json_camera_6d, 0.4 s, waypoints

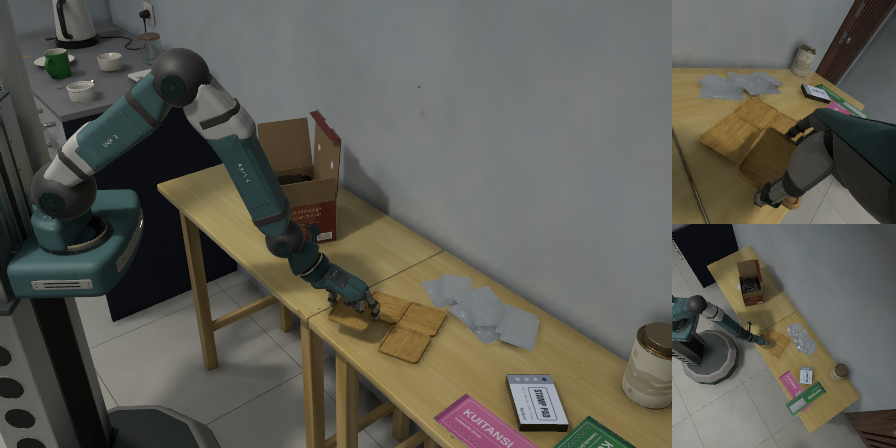R 39 180 1345, 15 65 74, 89 24 -39, 59, tips 15 -3 124, 15 97 126, 6 45 62. Base. Camera 923, -1 -85 -53
{"arm": {"position": [0.039, 0.180, 1.345], "rotation": [0.436, -0.717, 0.544, 0.887, 0.242, -0.392], "gripper": 0.059, "thumb": [0.015, -0.003, 0.124], "index": [0.015, 0.097, 0.126], "middle": [0.006, 0.045, 0.062]}, "base": [0.000, 0.000, 0.000]}

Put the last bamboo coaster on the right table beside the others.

{"arm": {"position": [0.038, 0.214, 1.364], "rotation": [0.435, -0.718, 0.544, 0.888, 0.242, -0.391], "gripper": 0.043, "thumb": [0.015, 0.010, 0.126], "index": [0.016, 0.083, 0.127], "middle": [0.006, 0.045, 0.062]}, "base": [0.000, 0.000, 0.000]}
